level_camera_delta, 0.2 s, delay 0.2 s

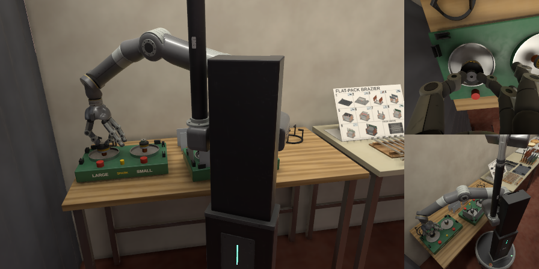R -483 518 1299, 0 100 0, 100 0 -4, 20, tips 0 -23 175, 30 95 176, 0 21 178, -30 101 174. Base. Camera 656, -1 36 93, 100 3 0

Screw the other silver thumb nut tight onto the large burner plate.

R502483501500501500519t500486500i500512494m500513500r500510493
